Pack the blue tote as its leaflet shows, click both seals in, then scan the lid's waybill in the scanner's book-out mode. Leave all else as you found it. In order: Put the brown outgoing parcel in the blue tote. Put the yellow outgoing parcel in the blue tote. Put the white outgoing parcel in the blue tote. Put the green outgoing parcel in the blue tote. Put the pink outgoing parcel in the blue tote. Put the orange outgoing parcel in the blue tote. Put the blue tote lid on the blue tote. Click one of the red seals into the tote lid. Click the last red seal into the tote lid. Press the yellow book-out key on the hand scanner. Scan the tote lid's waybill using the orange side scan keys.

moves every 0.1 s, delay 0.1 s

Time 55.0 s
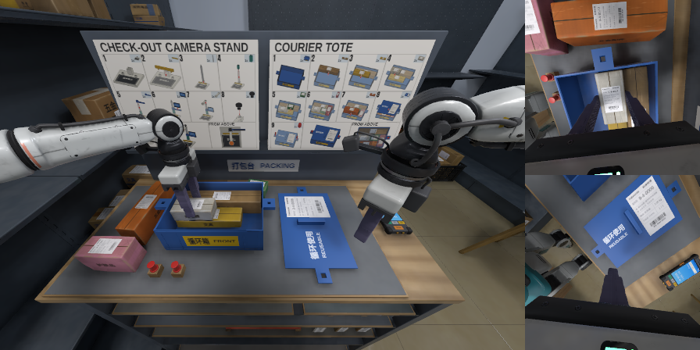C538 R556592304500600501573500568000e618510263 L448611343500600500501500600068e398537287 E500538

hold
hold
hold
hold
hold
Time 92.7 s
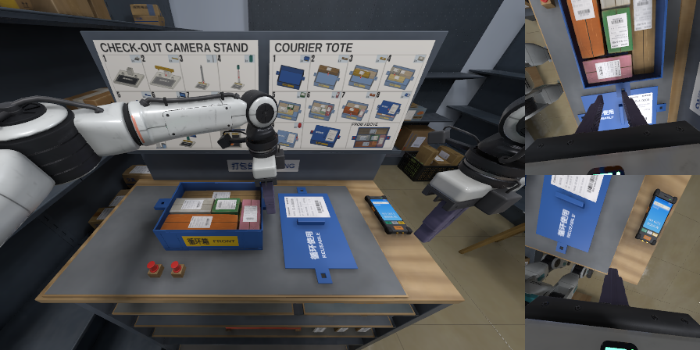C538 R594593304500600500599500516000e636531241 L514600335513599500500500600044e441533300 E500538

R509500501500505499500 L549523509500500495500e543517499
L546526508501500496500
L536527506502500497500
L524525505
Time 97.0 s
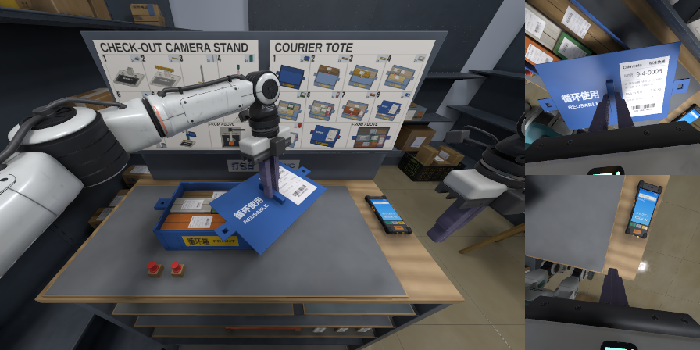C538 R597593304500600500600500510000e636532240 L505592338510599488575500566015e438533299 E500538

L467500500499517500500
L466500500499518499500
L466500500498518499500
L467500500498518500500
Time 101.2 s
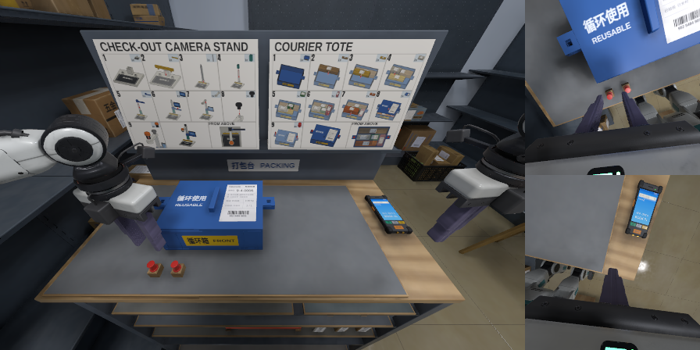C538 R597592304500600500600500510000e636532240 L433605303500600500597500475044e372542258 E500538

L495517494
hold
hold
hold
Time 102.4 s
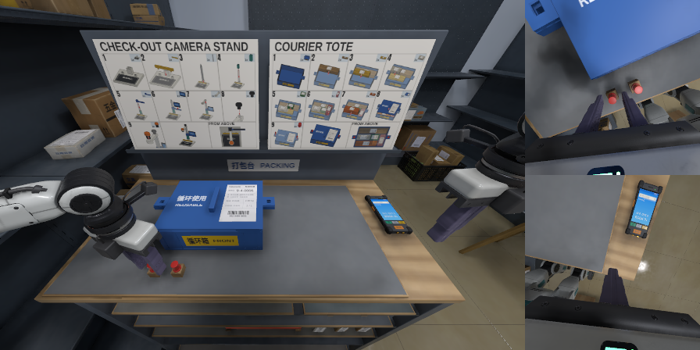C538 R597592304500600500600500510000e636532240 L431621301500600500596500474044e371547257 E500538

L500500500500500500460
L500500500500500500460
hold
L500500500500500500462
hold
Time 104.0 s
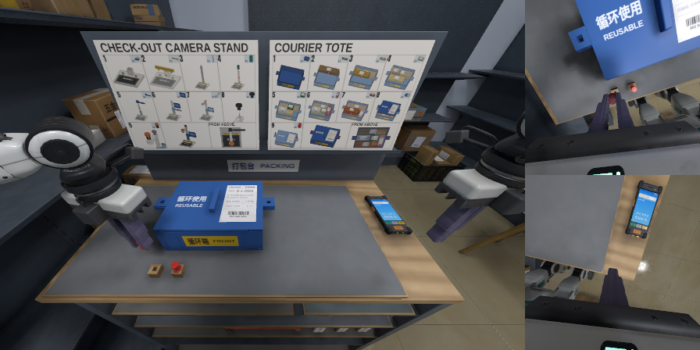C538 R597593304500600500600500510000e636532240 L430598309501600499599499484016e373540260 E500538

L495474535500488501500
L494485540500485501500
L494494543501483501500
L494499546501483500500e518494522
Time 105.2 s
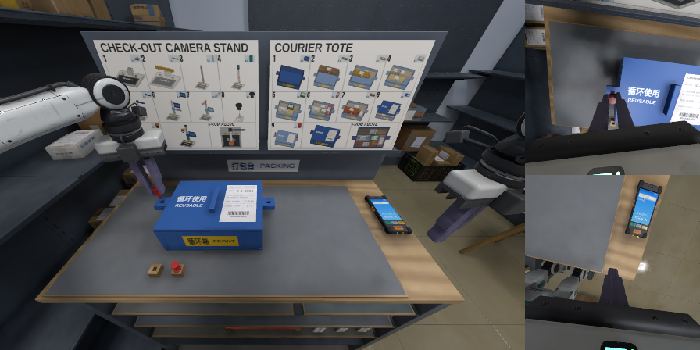C538 R597593304500600500600500510000e636532240 L426594342500600500597500525016e387537278 E500538

hold
L500505499
L500510499
L500513500
L500513500
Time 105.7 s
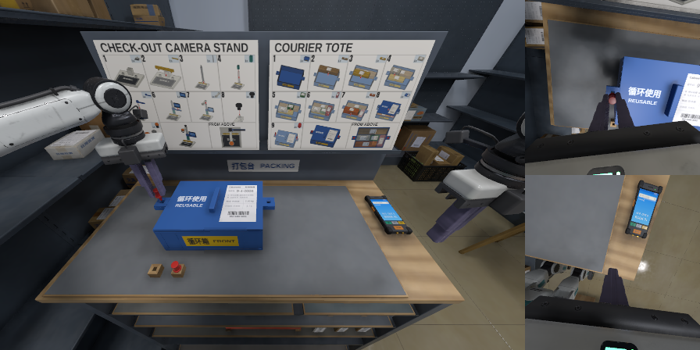C538 R597593304500600500600500510000e636532240 L426597341500600500597500525016e387538278 E500538

L500513500
L500513500
L500513500
L500515500
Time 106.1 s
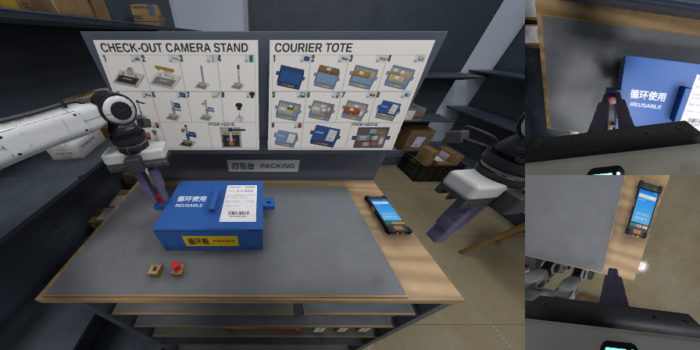C538 R597593304500600500600500510000e636532240 L426601342500600500597500525016e386540278 E500538

L500516500
L500514500
L500505500
L500497500
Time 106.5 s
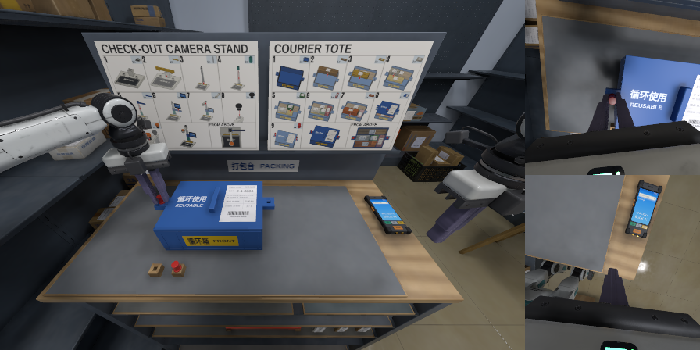C538 R597593304500600501600500510000e636532240 L426602342500600501597500526016e386541278 E500538

L500495500
hold
L500495501
hold
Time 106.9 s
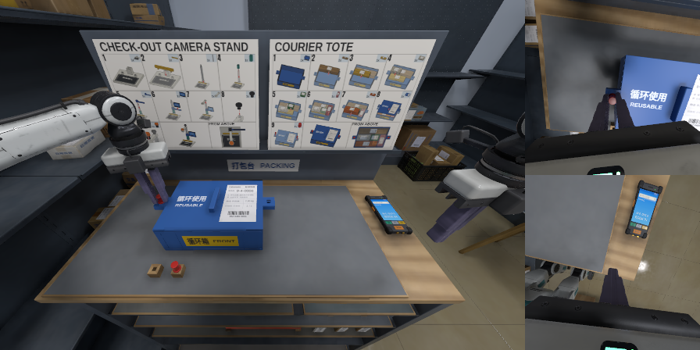C538 R597593304500600500600500510000e636532240 L426602341500600499597500525016e387540277 E500538

hold
hold
L500498500
L500501500500500501518
hold
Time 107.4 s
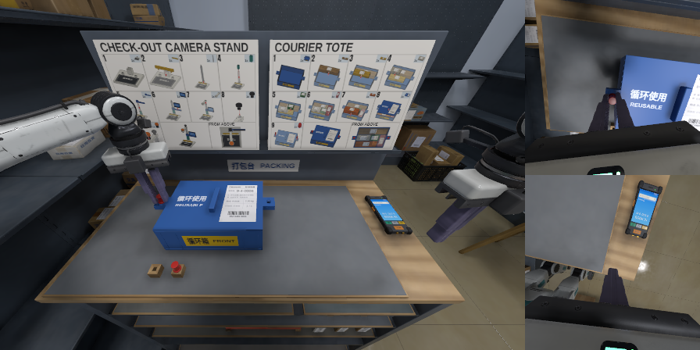C538 R597593304500600500600500510000e636532240 L426602341500600500597500525016e387541278 E500538

L500500500500500500500
hold
hold
hold
hold
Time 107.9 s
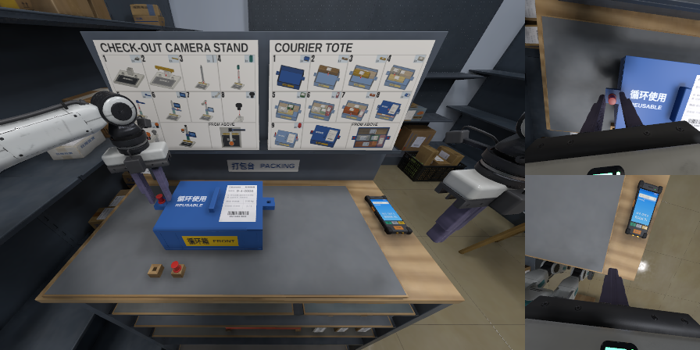C538 R597593304500600500600500510000e636532240 L426602342500600500597500525034e387541278 E500538

hold
L500501499
hold
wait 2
L500485500e501490500
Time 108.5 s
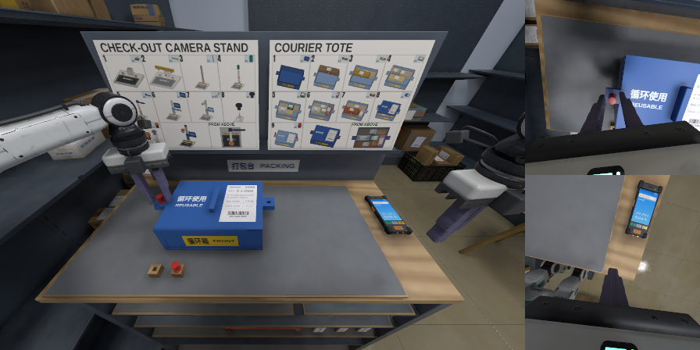C538 R597593304500600500600500510000e636532240 L426602341500600500597500525034e386541278 E500538

L502472497500501500510
L510476482501506500500
L518489466500511500500
L521501459500515500500
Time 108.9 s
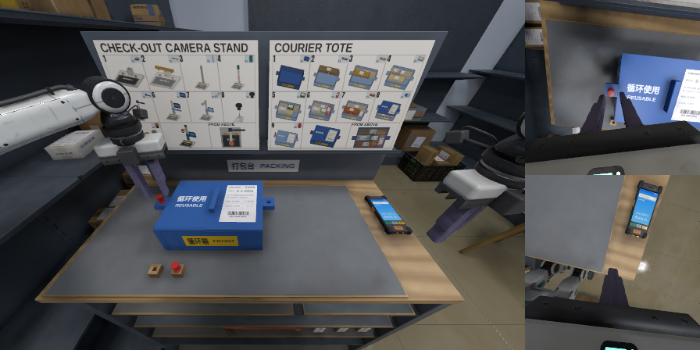C538 R597593304500600500600500510000e636532240 L429593336500600500598500519044e384537275 E500538

L522508456499518500500
L523512455499518500500
L523515455499517500500e493501491
L522521458499516499500e495503493
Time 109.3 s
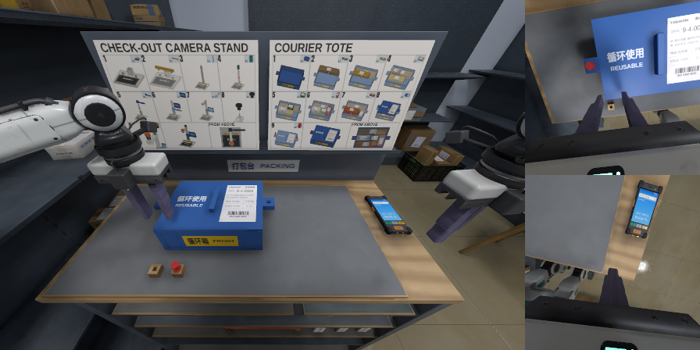C538 R597593304500600500600500510000e636532240 L438597317499600501600501493044e380538270 E500538

L520528463499514499500
L514532472499510500500
L509529483499506500500
L505517492
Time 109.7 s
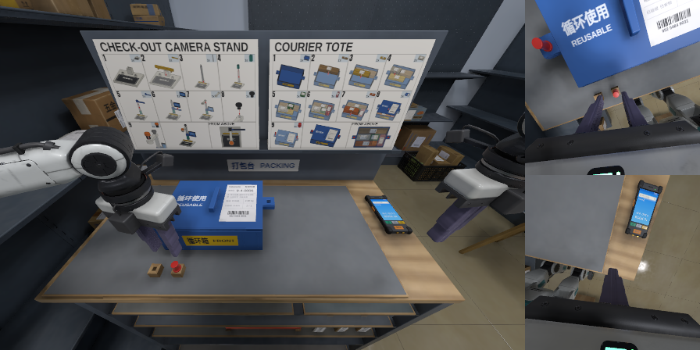C538 R597593304500600500600500510000e636532240 L446610302499600500597501474044e379543269 E500538

L502505497500501499500
hold
L499500500
L500502501
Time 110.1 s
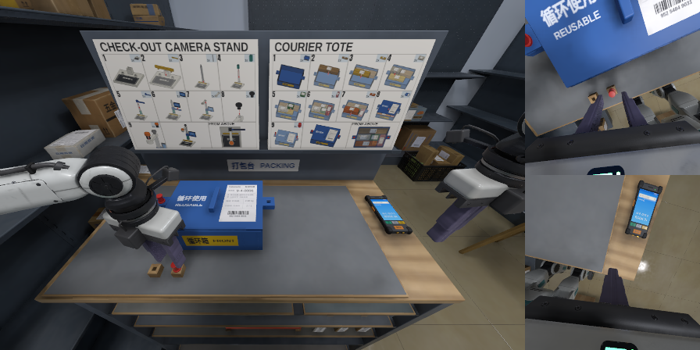C538 R597593304500600500600500510000e636532240 L447611301500600500596500473044e378543269 E500538

L500510500
L500519500
L499523500
L499521500
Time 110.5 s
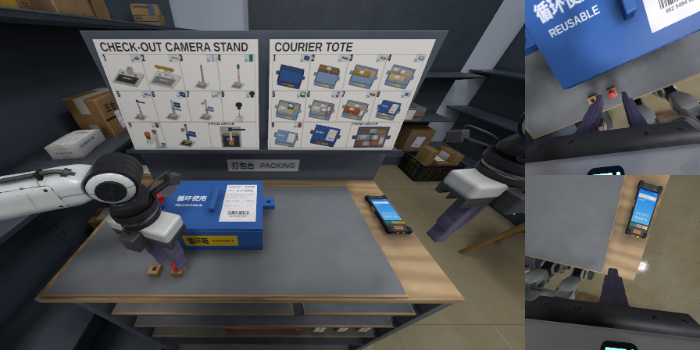C538 R597593304500600500600500510000e636532240 L446619301500600500596500473044e379546269 E500538

L500512500
L500504500
hold
L500500500500500500460
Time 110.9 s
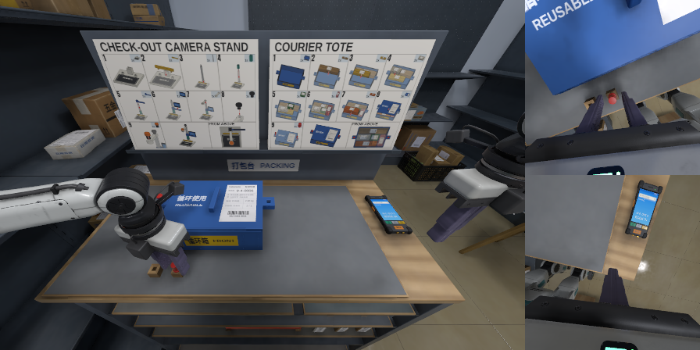C538 R597593304500600500600500510000e636532240 L446622301500600500596500473044e379548269 E500538

L500500500500500500460
L500500500500500500460
hold
hold
L500500500500500500475
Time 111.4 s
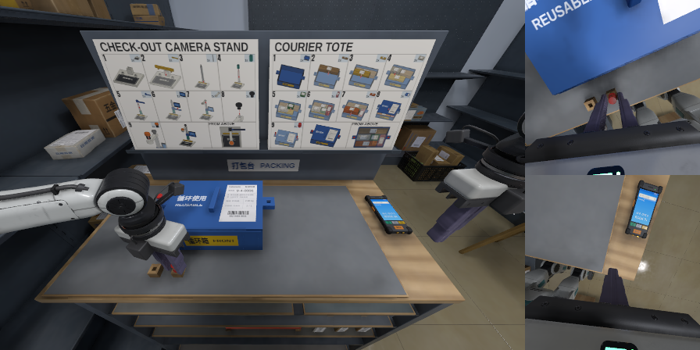C538 R597593304500600500600500510000e636532240 L446622301500600500596500473016e379548269 E500538

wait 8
L500499501
hold
hold
hold
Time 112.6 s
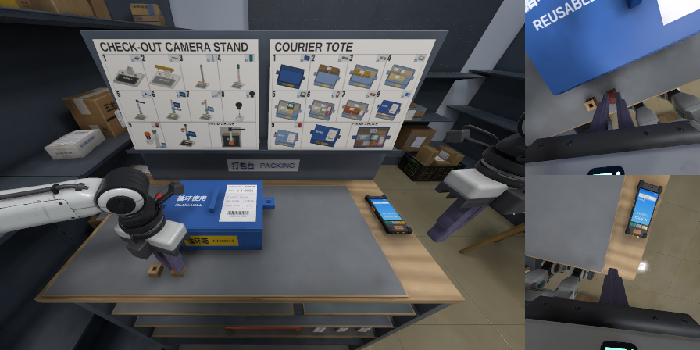C538 R597593304500600500600500510000e636532240 L446622301500600500596500474016e379548269 E500538

L500486500
L501473501
L509466505500499500500
L517464510499498500500e515481518
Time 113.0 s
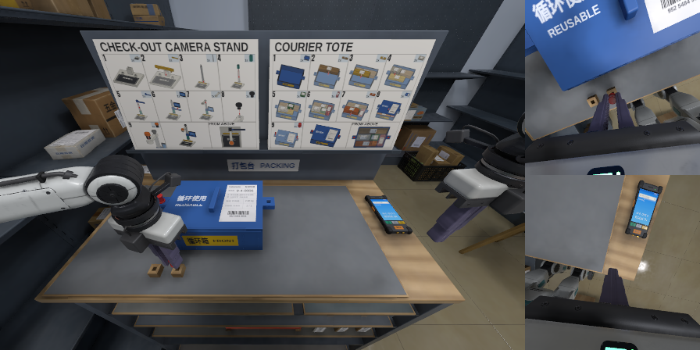C538 R597593304500600500600500510000e636532240 L448612302501600501597500474016e380544270 E500538

L524463516499497501500e522479525
L529464519500496500500
L533468521500496500500
L535473523500496500500
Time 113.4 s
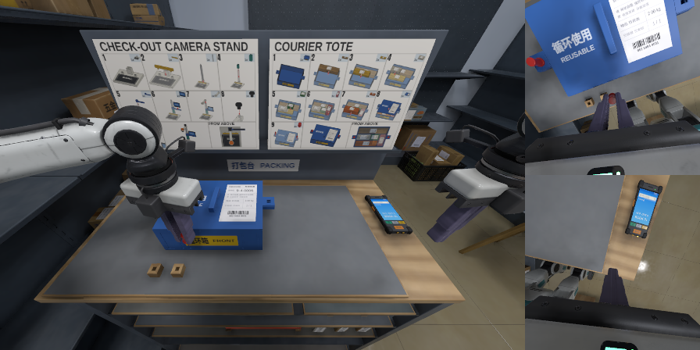C538 R597592304500600500600500510000e636531240 L460596310500600500598500479016e391536282 E500538

L538481525500496500500
L540488527501495500500
L541495528501494499500
L541499529501494499500e542494518
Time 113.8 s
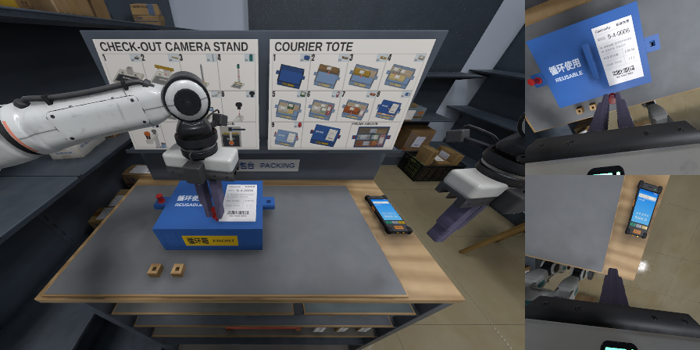C538 R597592304500600500600500510000e636531240 L478590322500600499599500487016e410532293 E500538

L541501530501495500500
L542501530502495500500
L542502530502495499500
L540503529501495499500
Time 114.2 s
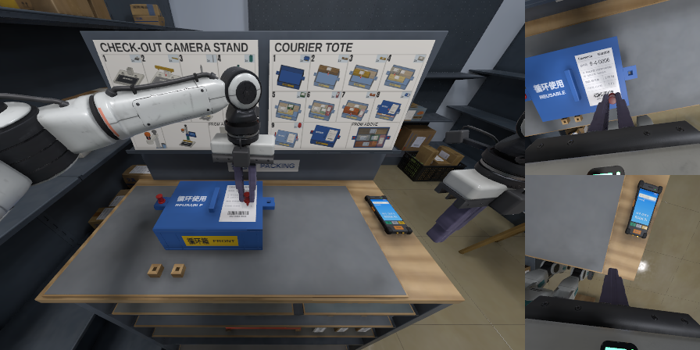C538 R597593304500600500600500510000e636532240 L496590334500600499600500495016e431532299 E500538

L531507523501496500500
L521511517502497500500
L510509510
hold
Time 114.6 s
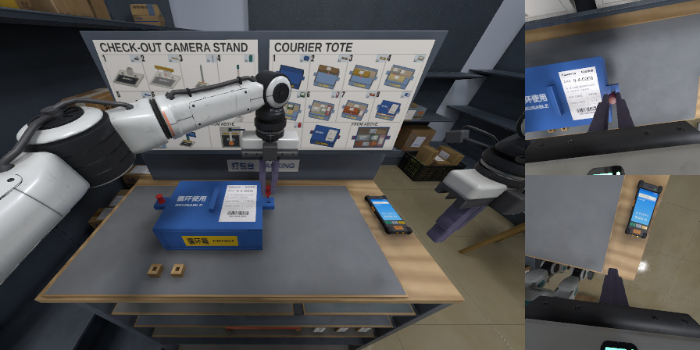C538 R597593304500600500600500510000e636532240 L507593342500600499600500499016e445534299 E500538

L500501501
hold
L500501500
L500506499
L500511498
